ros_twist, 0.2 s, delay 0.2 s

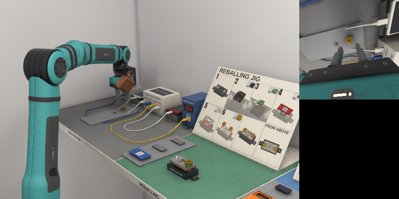R 733 101 66, 0 -1 -100, 92 -39 0, 39. Camera -670 -911 632, 81 50 -31, 51 -86 -4

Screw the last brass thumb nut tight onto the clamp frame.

twist: {linear: {x: -0.002, y: 0.001, z: 0.000}, angular: {x: -0.01, y: -0.03, z: 0.01}}
gripper: {position: 0.039}
